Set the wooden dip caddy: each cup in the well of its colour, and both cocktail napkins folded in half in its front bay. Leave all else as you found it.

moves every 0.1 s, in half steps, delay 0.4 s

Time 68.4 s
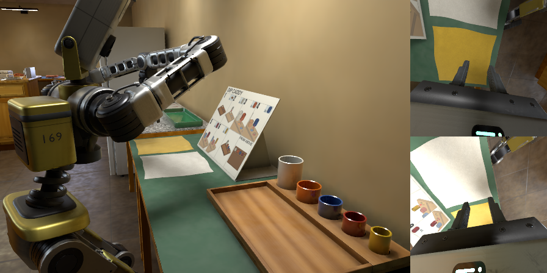C516 R448561516497599510403500476041e502501461 L437561562503599490403500477041e367528572

hold
hold
hold
R504508509 L504508509
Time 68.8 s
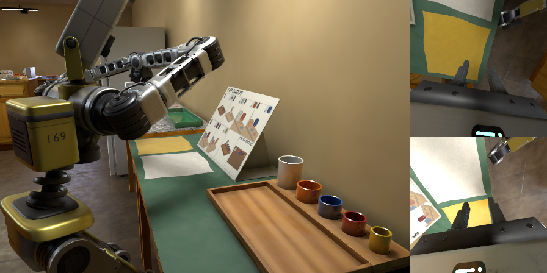C516 R443561519497599510405500469041e501501468 L429561565503599490405500470041e358528568

R508518523 L508516523
R515532544 L515532544
R522542560 L522544560
R526550569 L526552569
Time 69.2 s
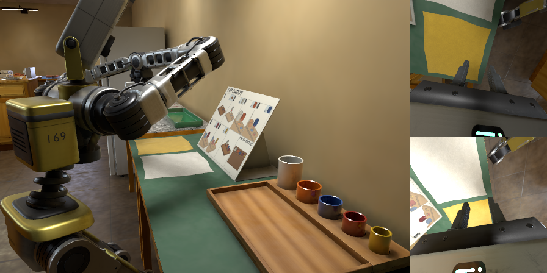C516 R444561519497599510404500471041e501501468 L429561564503599490405500470041e359528569

R528554573 L526554574
R526556574e479540536 L526554574
R526556574e474540536 L526554574
R526552569e473542534 L527554571
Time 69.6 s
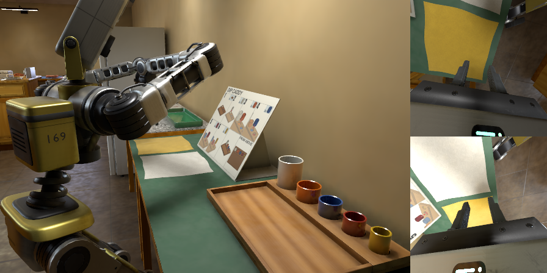C516 R447568528497599510404500470041e500506472 L433568573503599490405500470041e361530569

R524550564e473544532 L524552564
R517538547e477534523 L518538547
R510524528 L510524528
R506510513 L506510513
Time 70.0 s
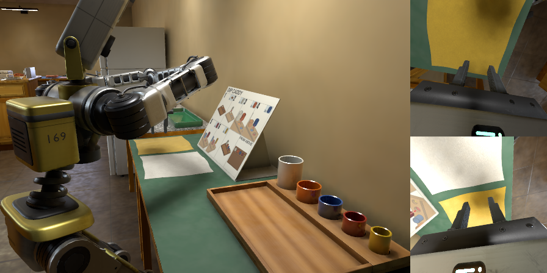C516 R453580544497599510404500470041e496516480 L438579589503599489405500470041e370534570

hold
hold
hold
R500500500
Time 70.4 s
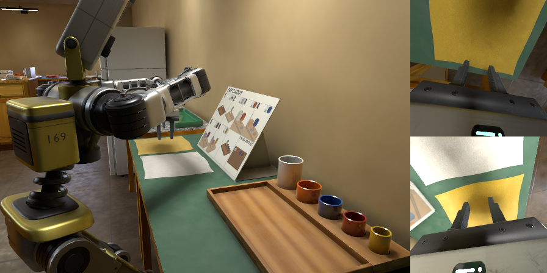C516 R457588554497599510404500470041e491523485 L442588599503599489405500470041e378537570

hold
hold
R501500502
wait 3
R499512498500498500500 L498512501
